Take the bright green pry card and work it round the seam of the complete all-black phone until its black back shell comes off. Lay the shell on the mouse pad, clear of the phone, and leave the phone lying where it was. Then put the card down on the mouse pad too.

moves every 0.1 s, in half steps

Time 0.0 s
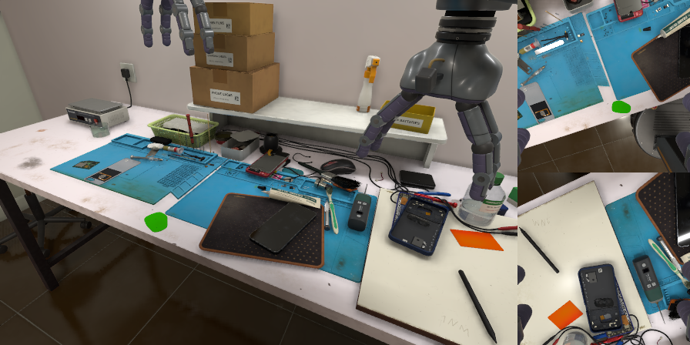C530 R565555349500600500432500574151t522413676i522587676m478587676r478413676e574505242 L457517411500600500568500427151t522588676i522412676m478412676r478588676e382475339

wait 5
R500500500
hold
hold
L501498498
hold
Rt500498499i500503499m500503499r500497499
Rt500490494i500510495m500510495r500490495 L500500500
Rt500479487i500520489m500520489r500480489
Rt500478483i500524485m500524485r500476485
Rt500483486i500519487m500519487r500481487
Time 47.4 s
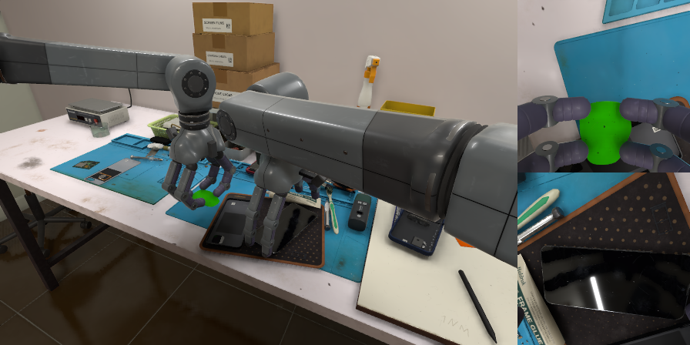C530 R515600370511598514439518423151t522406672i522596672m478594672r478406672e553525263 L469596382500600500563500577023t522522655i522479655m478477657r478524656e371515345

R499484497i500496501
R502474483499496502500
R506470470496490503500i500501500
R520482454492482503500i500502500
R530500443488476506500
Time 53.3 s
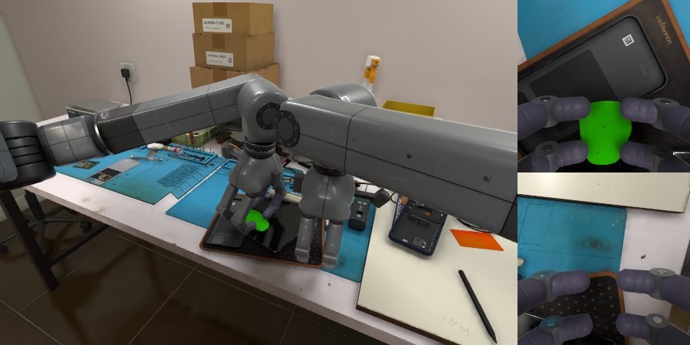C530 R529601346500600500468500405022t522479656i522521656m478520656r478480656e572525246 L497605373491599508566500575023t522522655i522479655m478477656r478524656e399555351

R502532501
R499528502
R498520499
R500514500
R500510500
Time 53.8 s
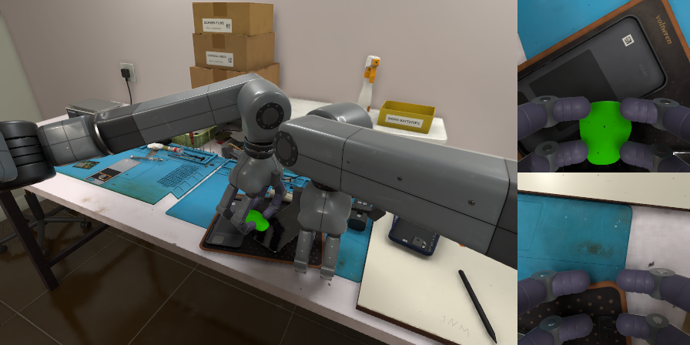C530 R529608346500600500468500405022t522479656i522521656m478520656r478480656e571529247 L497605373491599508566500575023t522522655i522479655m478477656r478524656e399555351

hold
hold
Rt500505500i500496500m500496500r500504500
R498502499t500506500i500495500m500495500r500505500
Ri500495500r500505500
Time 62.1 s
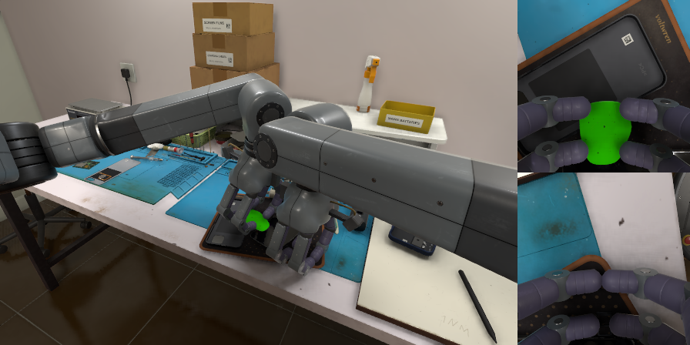C530 R522608347500600501435500424000t522491656i522507656m478514656r478486656e568530249 L497605373491599508566500575023t522522655i522479655m478477656r478524656e399556351

Rt500504500
Rt500500499i500498499m500498499r500502499
Rt500502498i500495497m500495498r500505498
Ri500494497m500494498r500505498
hold
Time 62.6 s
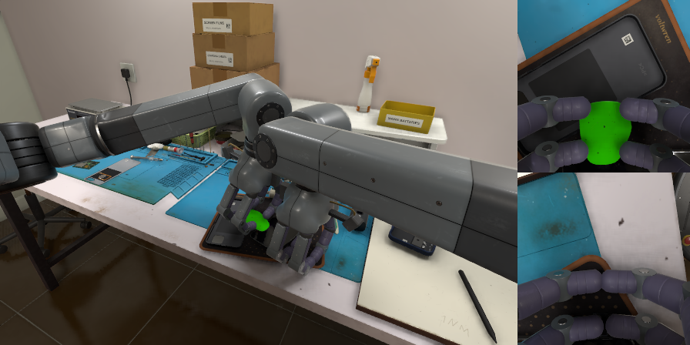C530 R522608347500600500435500424000t522491655i522506655m478510654r478491654e568530250 L497605373491599508566500575023t522522655i522479655m478477656r478524656e399556351

Ri500496498m500498499
R503498499498498499500t500500499i500499499m500501500r500499500
R504494497497498496500t500495500i500506500m500505501r500495501
R503494499t500492501i500510501m500508502r500492502
hold
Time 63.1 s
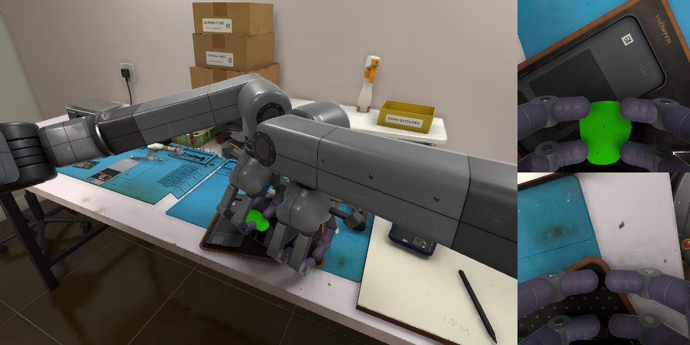C530 R522607347502600499436500423009t522485656i522513656m478515655r478485655e568529250 L497605373491599508566500575023t522522655i522479655m478477656r478524656e399556351

R500502500
R500504500i500503500
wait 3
Rr500499501
hold
Rt500505500i500496500m500496500r500503501
Ri500495500m500495500r500504501
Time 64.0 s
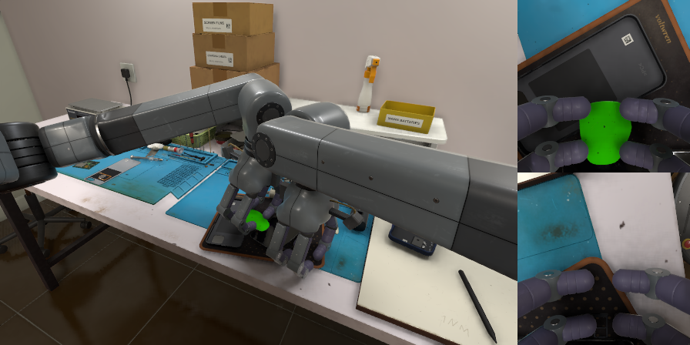C530 R522608347502600499436500423014t522484656i522517656m478516656r478484656e568529250 L497605373491599508566500575023t522522655i522479655m478477656r478524656e399556351

Rt500505500i500495500m500495500r500505501
R500502500t500504500i500495500m500495500r500505500
Rt500504500i500495500m500495500r500505500
Rt500504500i500495500m500500499r500505501
Rt500504500i500495500m500501500r500504501
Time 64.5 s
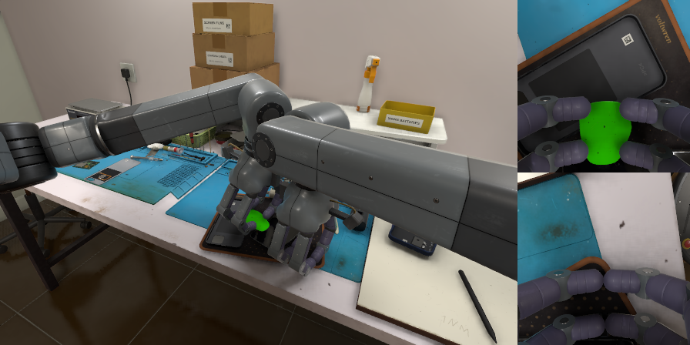C530 R522608347502600499436500423000t522491656i522509656m478510656r478492655e568529250 L497605373491599508566500575023t522522655i522479655m478477656r478524656e399556351

Rt500501498i500497498m500496498r500502499
Rt500501498i500496498r500501499
Rt500503497i500494496m500492497r500503497
Ri500495497r500503498
hold
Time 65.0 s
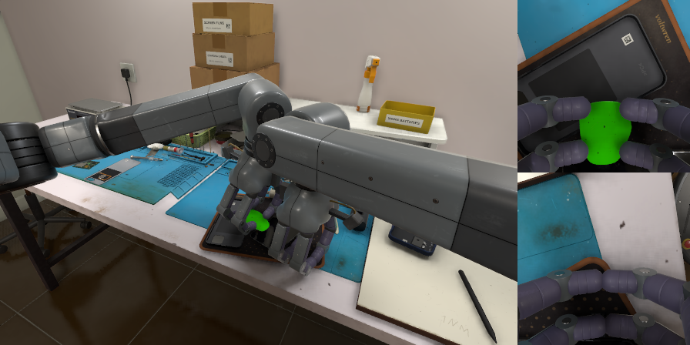C530 R522608347502600499436500423000t522492656i522507656m478508655r478493655e568529250 L497605373491599508566500575023t522522655i522479655m478477656r478524656e399556351

Rm500495498
hold
hold
R500494500501504503500t500502499i500497498m500497498r500502499
R501490498t500496499i500503499m500503499r500496500
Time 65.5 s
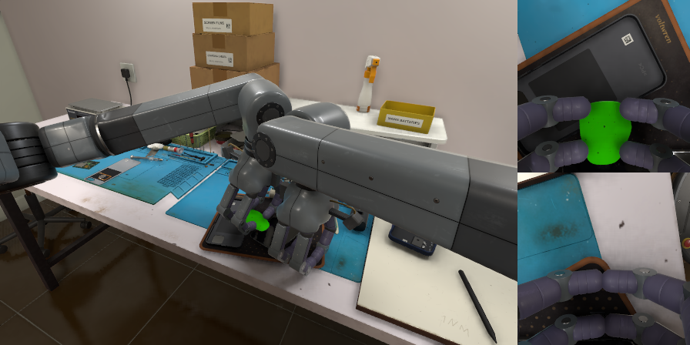C530 R522608347501600499435500424000t522492656i522507656m478508655r478493655e568529250 L497605373491599508566500575023t522522655i522479655m478477656r478524656e399556351

R505494498501502503500t500490501i500511500m500510500r500489501e508490493
R509498500t500488502i500512501m500511501r500488501e504494497
R512500499t500493501i500509501
R512502499
Rr500499500
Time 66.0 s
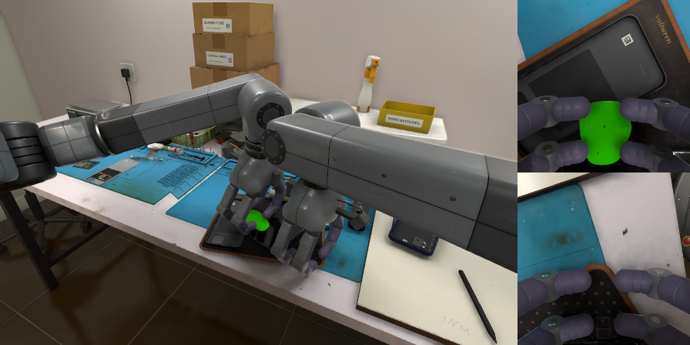C530 R525607347500600500434500425019t522481656i522519656m478519656r478481656e569529248 L497605373491599508566500575023t522522655i522479655m478477656r478524656e399556351

hold
hold
hold
R501504498t500505500i500496500m500496500r500504500
R499508497t500506500i500495500m500495500r500505500
Ri500495500m500495500r500505500
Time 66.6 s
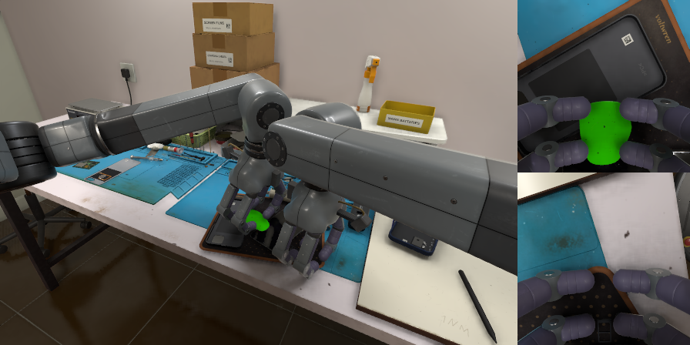C530 R525608347500600500434500425013t523485656i522517656m478517656r478483656e569529248 L497605373491599508566500575023t522522655i522479655m478477656r478524656e399556351

R500502500t500503500i500495500m500495500r500505500
Rt500503500i500495500m500495500r500505500
Rt500503500i500495500m500499500r500501500
Rt500504500i500495500r500500499
Rt500504500i500495500m500500499r500500499
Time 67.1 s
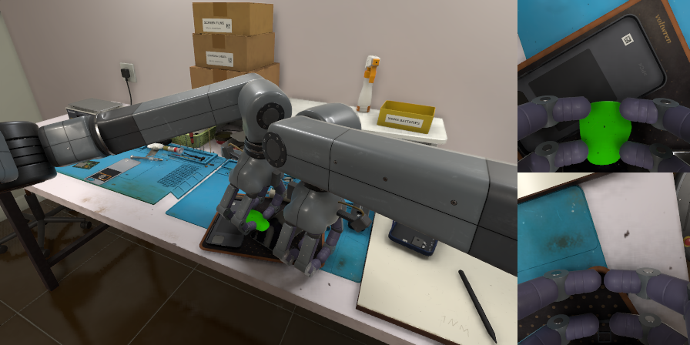C530 R525608347500600500434500425000t523490656i522509656m478514657r478486656e569529248 L497605373491599508566500575023t522522655i522479655m478477656r478524656e399556351

Rt500504500
Rt500500499i500499499m500497499r500502499
Rt500501498i500496497m500494497r500505497
hold
hold
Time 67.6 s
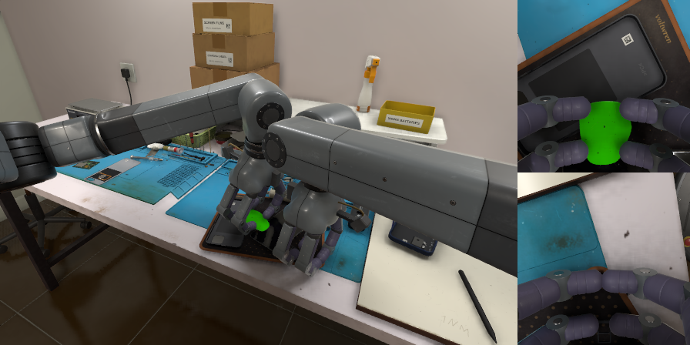C530 R525608347500600500434500425000t523491655i522507655m478514656r478485656e569529248 L497605373491599508566500575023t522522655i522479655m478477656r478524656e399556351

R501498498
R502496496
R502494496502500501500
R499494493504500502500
R497496492
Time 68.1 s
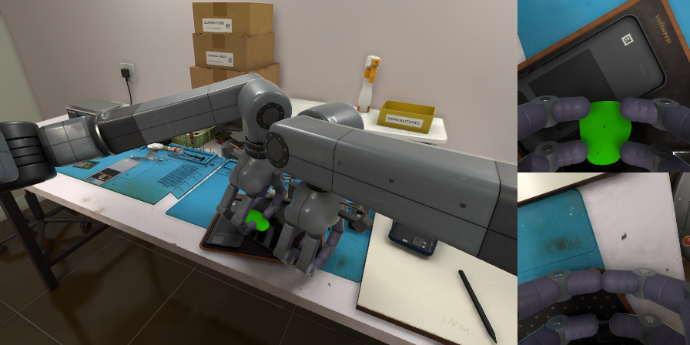C530 R525607346499600501434500425000t523491655i522507655m478514656r478485656e571529247 L497605373491599508566500575023t522522655i522479655m478477656r478524656e399556351

R495498491t500500499i500499499m500496498r500504498
hold
hold
Rr500504499
hold
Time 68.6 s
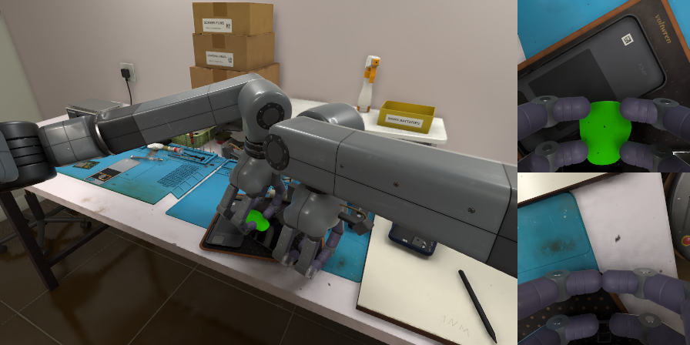C530 R524607345499600501434500425000t523490655i522507655m478514656r478485656e571529246 L497605373491599508566500575023t522522655i522479655m478477656r478524656e399556351

hold
hold
hold
R497500501501500498500
R497500501504500497500
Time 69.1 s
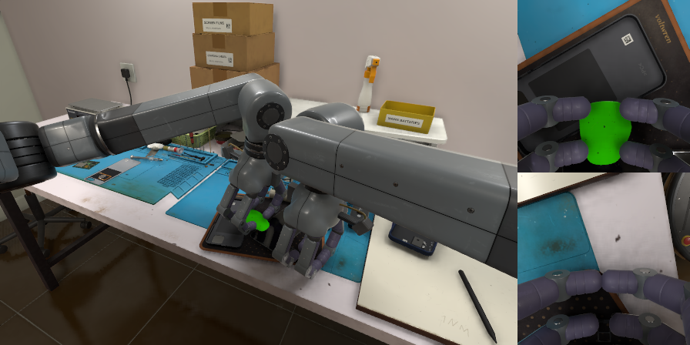C530 R524607345499600502434501425000t523490655i522507655m478514656r478485657e571529246 L497605373491599508566500575023t522522655i522479655m478477656r478524656e399556351

R496498500504500497500
R497498501504500497500
hold
hold
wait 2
R500500500501500498500
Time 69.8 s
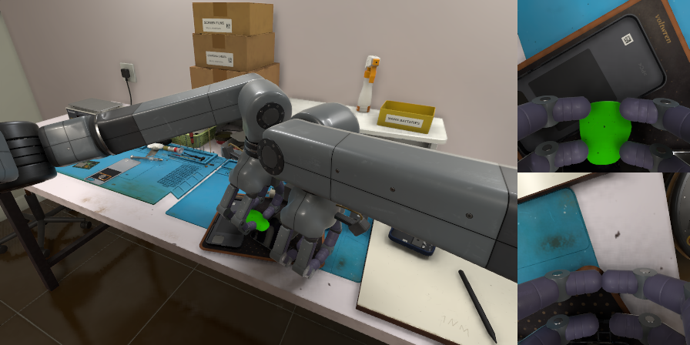C530 R524607345501600504434504425000t523490655i522507655m478514656r478485657e572529246 L497605373491599508566500575023t522522655i522479655m478477656r478524656e399556351

hold
R498500499503500499500
hold
hold
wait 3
R499500502
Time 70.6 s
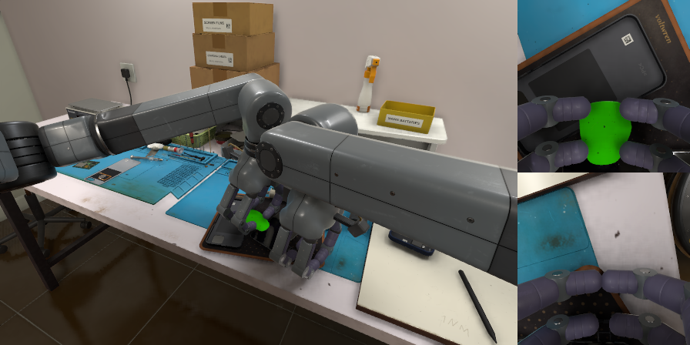C530 R524607345502600506434505425000t523490655i522507655m478514656r478485657e572529245 L497605373491599508566500575023t522522655i522479655m478477656r478524656e399556351

hold
R497500501
hold
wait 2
R500500500
R499500502
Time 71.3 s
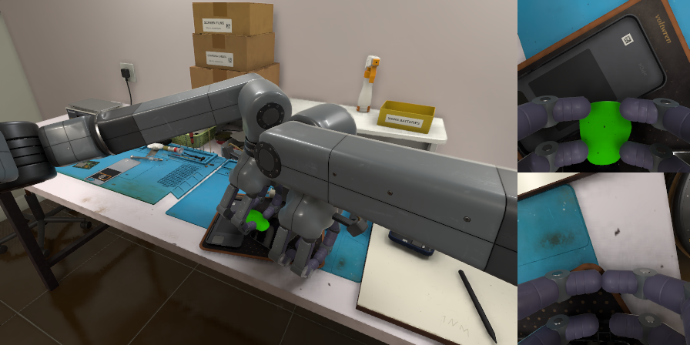C530 R523607345502600506434505425000t523490655i522507655m478514656r478485657e572529246 L497605373491599508566500575023t522522655i522479655m478477656r478524656e399556351

R496500503
R496500503
hold
hold
R497500501
R496500505
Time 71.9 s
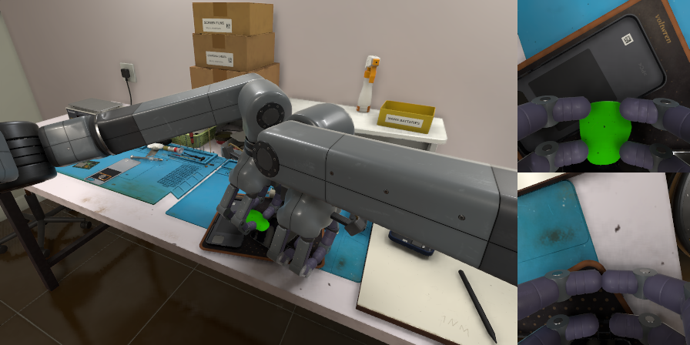C530 R523607346502600506434505425000t523490655i522507655m478514656r478485657e571529247 L497605373491599508566500575023t522522655i522479655m478477656r478524656e399556351

R493500505
R494500504
R496500505
R496498505
R494498504
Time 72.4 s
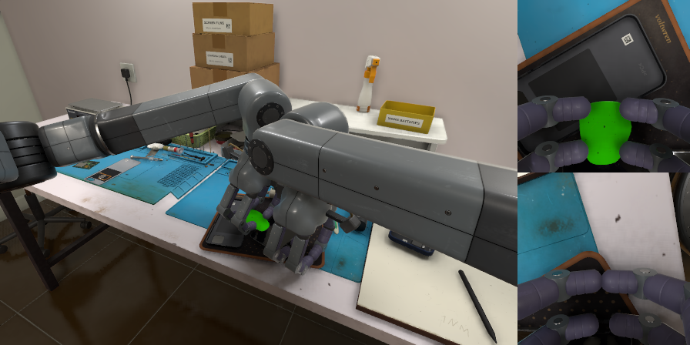C530 R521607347502600505434505425000t523490655i522507655m478514656r478485657e570529248 L497605373491599508566500575023t522522655i522479655m478477656r478524656e399556351

R494500504
hold
hold
hold
Rt499500500i500500499m500497499r500503498
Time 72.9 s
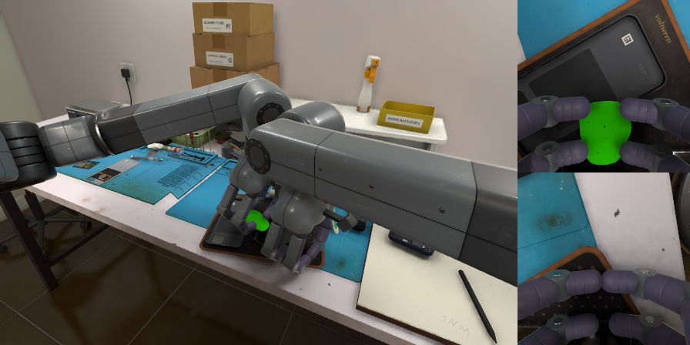C530 R520607348502600506434505425000t523490655i522507655m478514656r478485657e569529249 L497605373491599508566500575023t522522655i522479655m478477656r478524656e399556351

Rt500496500i500505500m500501499r500500498
Rt500492501i500510501m500504500r500496499
Rt500491501i500511501m500506500r500495500
Ri500508501
hold
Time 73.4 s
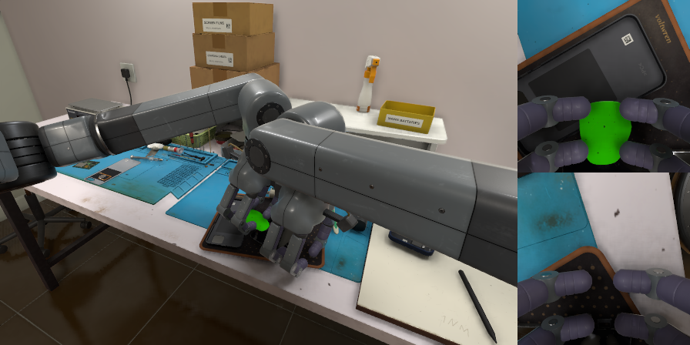C530 R520607348502600506434505425019t522481656i522519656m478519656r478481656e569529249 L497605373491599508566500575023t522522655i522479655m478477656r478524656e399556351

Rm500501500r500499500
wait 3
R504500497
R508500493
R508500488498504499500
R502500486496508500500
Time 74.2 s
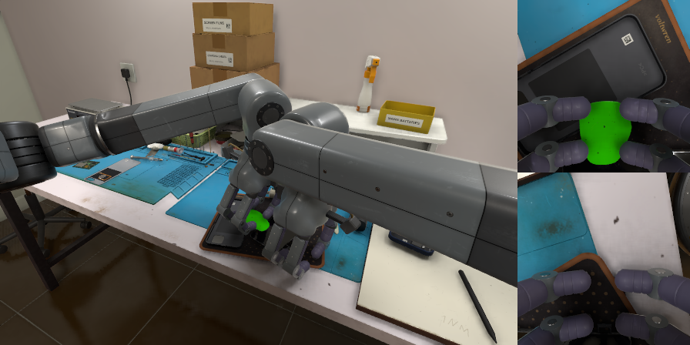C530 R521607347502600505433505426020t522480656i522519656m478520656r478481656e570529248 L497605373491599508566500575023t522522655i522479655m478477656r478524656e399556351

R496500485495514502500
R486502487493522501500e494496508 L498502499
R481504489491524500500
R480502495493518501500 L500504500
R484500501496510500500
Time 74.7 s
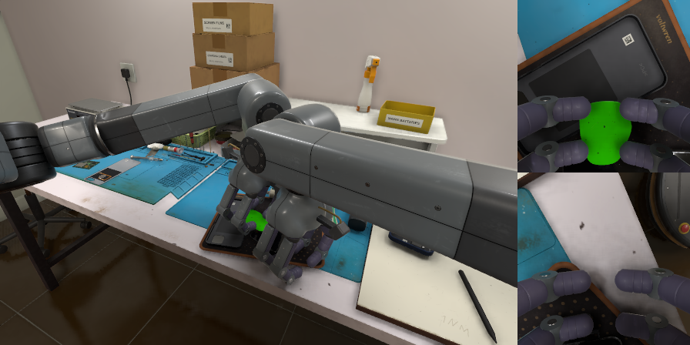C530 R518607343502600499422501437020t522480656i522519656m478520656r478480656e568529249 L497605373491599508566500575023t522522655i522479655m478477656r478524656e399556351

R491500505
R495502506
R493500505
R493500505
R496500505
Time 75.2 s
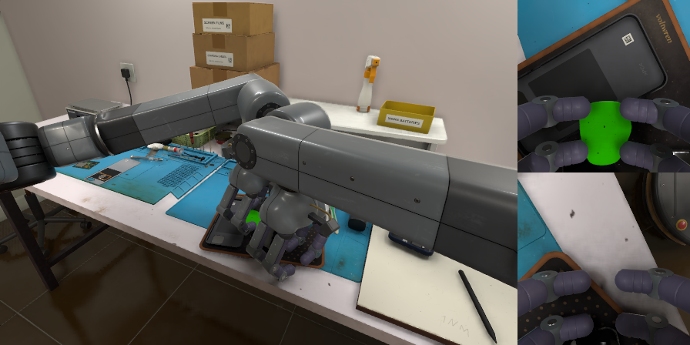C530 R515607345502600497420500440020t522480656i522519656m478520656r478480656e566529252 L497605373492599508566500575023t522522655i522479655m478477656r478524656e399556351

R496500503
hold
hold
R503500499
R506500496
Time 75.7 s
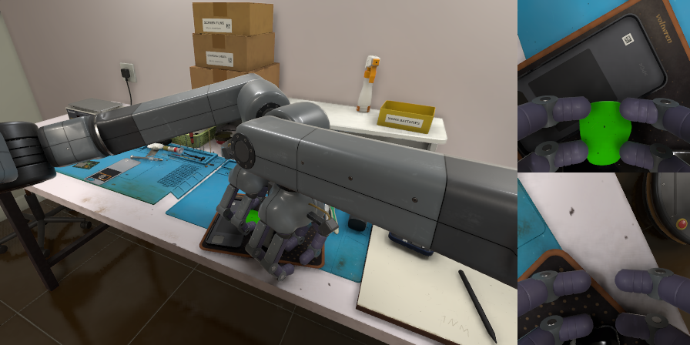C530 R515607345502600498420500440020t522480656i522519656m478520656r478480656e566529252 L497605373492599508566500575023t522522655i522479655m478477656r478524656e399556351

R511496492500496500500
R517492488500492500500
R525486490500488500500
R528484493500486500500
R519490498500490500500
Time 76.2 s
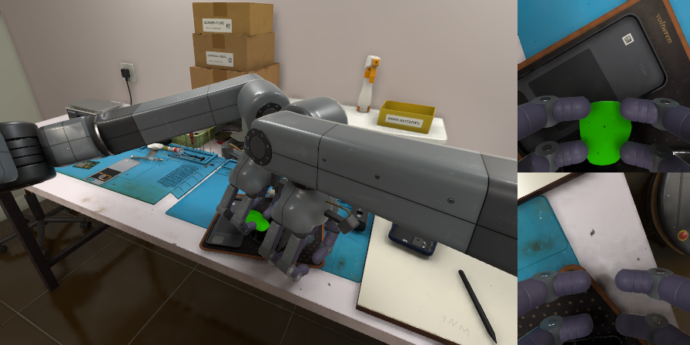C530 R521604342502600498426500432020t522480656i522519656m478520656r478480656e570528248 L497605373492599508566500575023t522522655i522479655m478477656r478524656e399556351

hold
hold
hold
R501490498t500492500i500508500m500508500r500492500 L500494500
R504478495t500485503i500517504m500516504r500484504 L498486499500498500500
R512458493t500483511i500524518m500523518r500477518 L489486499498486495500
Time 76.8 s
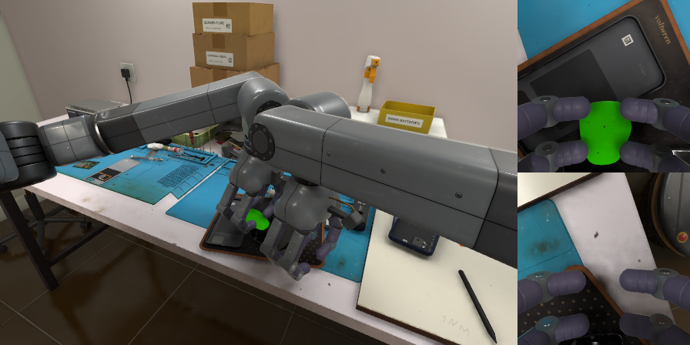C530 R522602342502600498427500432035t522473657i522526657m478527657r478473657e570527247 L497603373492599507566500575023t522522655i522479655m478477656r478524656e399555351

R523442493t500475519i500526519m500526519r500474519e513472486 L481492498495474491500
R545440499499496502500t500475515i500526513m500527513r500473513e517468484 L478498496493470488500
R565444507499494502500t500474508i500525504m500525504r500475504 L477502498492468485500e454486489
R579452511499494502500t500475502i500526501m500526501r500474501 L477504498492466485500
R585452517502494501500t500475500i500527500m500526500r500474500 L476500499494466486500
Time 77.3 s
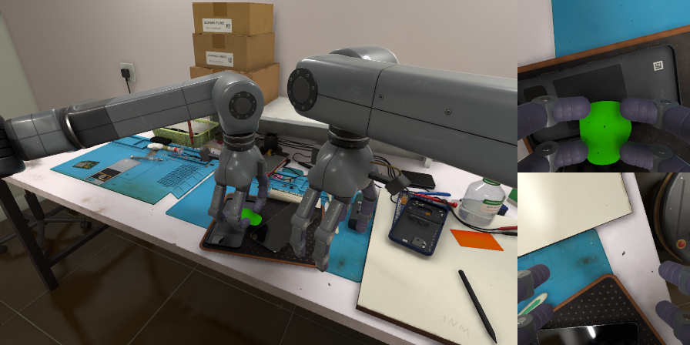C530 R536587343501600498429500429116t522433677i522568677m478568677r478432677e575519243 L491603373503600501541498591023t522522655i522479655m478477656r478524656e387551348

R586458515502494501500t500479499i500519499m500519499r500481499 L475506497493468488500
R585456517502494501500t500488499i500510499r500490499 L479504499493472488500
R585458517500492500500 L482510500495482491500
R583458516500492500500t500499500 L484514501
R575462514502494501500 L486512502498498499500
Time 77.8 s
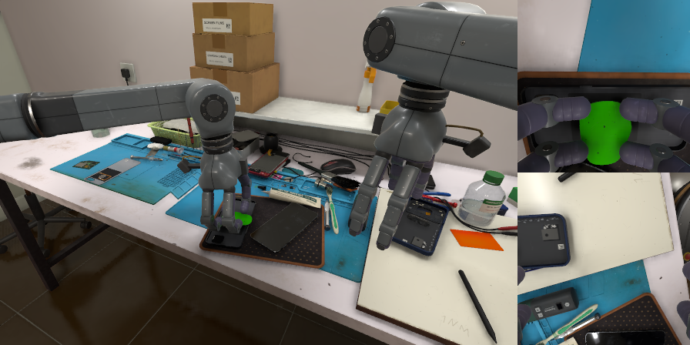C530 R560575348500600499435499424151t522412676i522588676m478587676r478412676e576516241 L486605372512599498521500598023t522522655i522479655m478477656r478524656e376541345

R561468512503496499500 L485506504
R543478507501498498500e496482503 L485502504
R524486505501498498500 L488500503
R512494503 L493500501
hold
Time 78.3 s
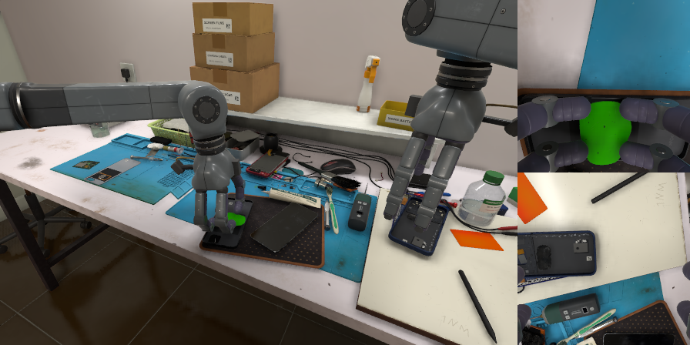C530 R570569350500600500437500423151t522412676i522588676m478587676r478412676e575513242 L483606373512599497521500598023t522522655i522479655m478477656r478524656e373535345

R501500498
hold
hold
L501492498
L505482498
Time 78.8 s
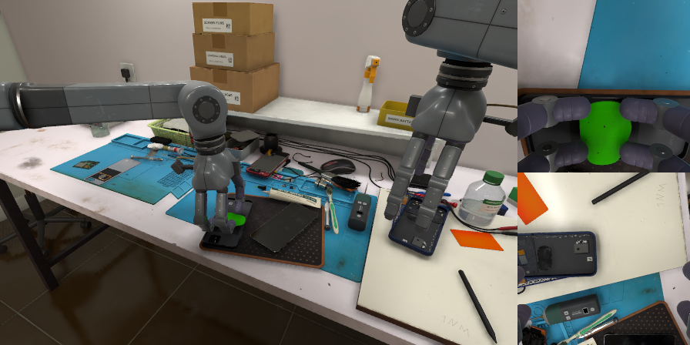C530 R570569350500600500437500423151t522412676i522588676m478587676r478412676e575513242 L483606373512599497521500598023t522522655i522479655m478477656r478524656e373535345

L520474490502506501500
L536474480503512504500
L554484471502518505500
L568492464502524505500
L576496457504528506500
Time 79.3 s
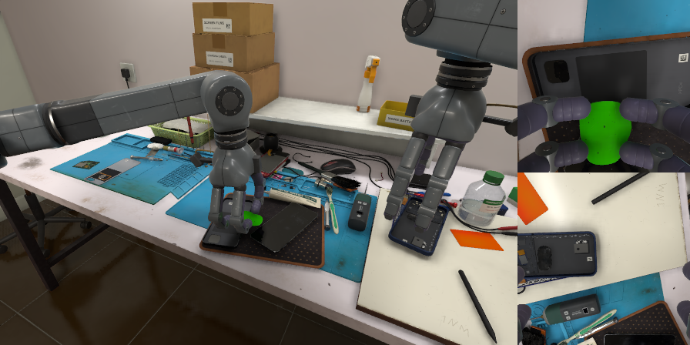C530 R570569350500600500436500423151t522412676i522588676m478587676r478412676e576513241 L494600367508600497534500594023t522522655i522479655m478477656r478524656e386551348

L581496452504530506500
L583496453504530506500
R500500500 L583494453504530506500
L574496458505526504500e583504516
L562498463503522504500e563478521
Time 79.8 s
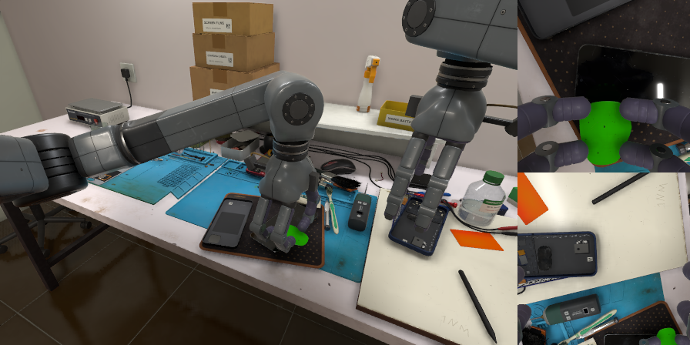C530 R570569350500600500436500423151t522412676i522588676m478587676r478412676e575512242 L516599354501600499559500581023t522522655i522479655m478477656r478524656e413560352

L543498474501516503500e545476517
L528498484502510501500e528484511
L513498491500506500500e511492505
hold
hold
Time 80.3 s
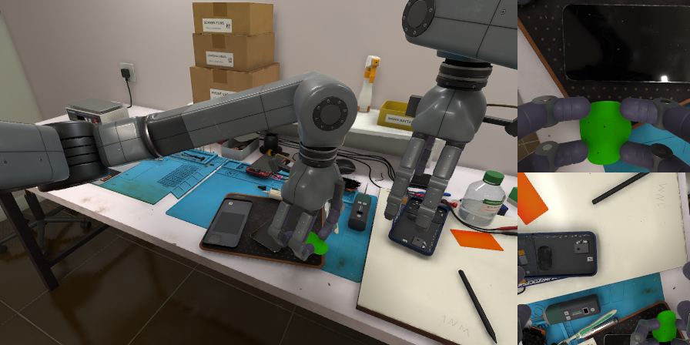C530 R570569350500600500436500423151t522412676i522588676m478587676r478412676e575512242 L524599350499600500566500575023t522522655i522479655m478477656r478524656e421557355

hold
L500508500
L500516500
L499524502
L499528502
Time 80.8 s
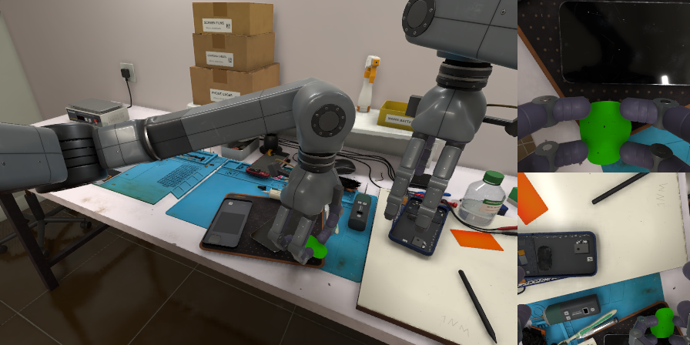C530 R570569350500600500436500423151t522412676i522588676m478587676r478412676e575512242 L523602350499600500566500575023t522522655i522479655m478477656r478524656e420557354

L500524500
L500516500
L498512499
L498512499
hold
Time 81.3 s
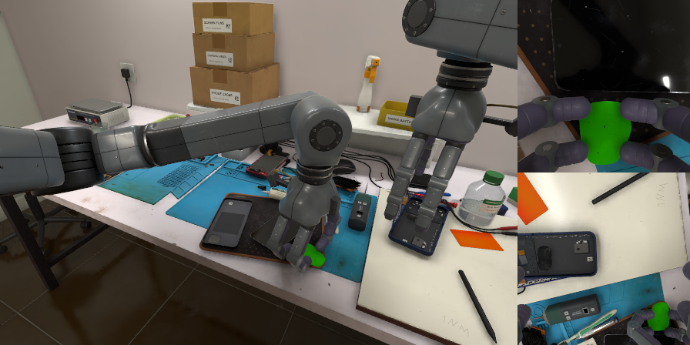C530 R570569350500600500436500423151t522412676i522588676m478587676r478412676e575512242 L523607350500600500566500575023t522522655i522479655m478477656r478524656e419559354

hold
hold
Lt500499501i500502500m500505499r500494499
Lt500506509i500493508m500496507r500503507
Lt500515514i500486512m500488511r500511511
Lt500520515i500481513m500483513r500516513
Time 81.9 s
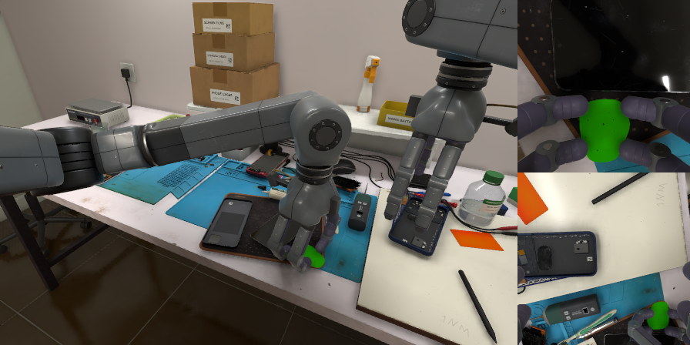C530 R570569350500600500436500423151t522412676i522588676m478587676r478412676e575512242 L523606350500600500566500575031t522525662i522475662m478475662r478526662e419558354

L500510500t500521511i500481511m500481511r500518511
Lt500520507i500479509m500481509r500520509
Lt500516503i500479508m500493503r500519508
Lt500508499i500479506m500499500r500518506
Lt500502497i500478505m500503499r500518504
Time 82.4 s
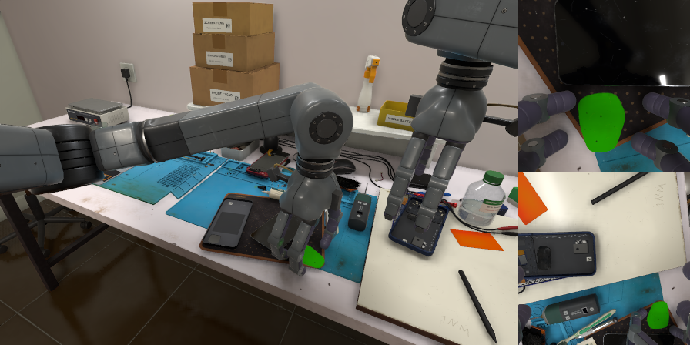C530 R570569349500600501436501423151t522412676i522588676m478587676r478412676e575512242 L524603350501600501566499575063t522546672i522464671m478454674r478538672e419558354

Lt500496499i500478504r500519503
Lt500497502i500478504r500519503
Lt500498503i500478503
Lt500500502i500479503r500516502
hold
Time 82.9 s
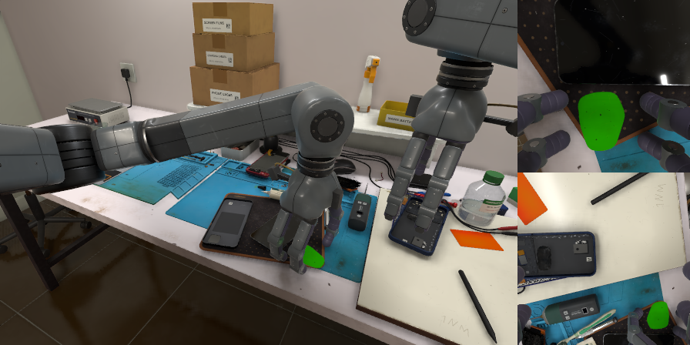C530 R570569349500600501436501423151t522412676i522588676m478587676r478412676e575512242 L524603350501600501567499574068t522543672i522456673m478456673r478545674e420558354

Lr500513501
L496532500t500499500i500492502m500501500r500501501
L496528500t500496499i500505500m500506499r500493501
L496526500t500495499i500509499m500508499r500489501
L496520500i500509499
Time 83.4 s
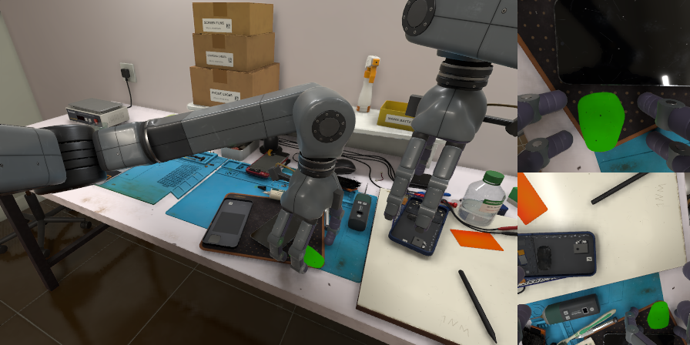C530 R570569350500600500437500423151t522412676i522588676m478587676r478412676e575513242 L524603350500600500566500575065t522540671i522455672m478461672r478555675e420558354

L497514501t500498500i500509500m500504499
L497508501
L496504500t500505501i500496502m500493501r500491498
L496496500i500493501m500492501r500492497
L497488501i500491502r500492497
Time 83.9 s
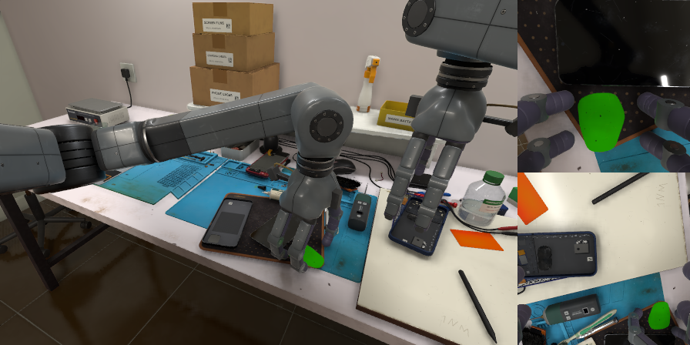C530 R570569350500600500436500423151t522412676i522588676m478587676r478412676e575512242 L523603350500600500566500575063t522542672i522459672m478459672r478547674e419557354

L497476501500500500500i500495500r500493497
L498464499i500499500r500498499
L491452500i500501499r500502500e496468513
L481440502r500503501e487456518
L470430508i500501500e475446519
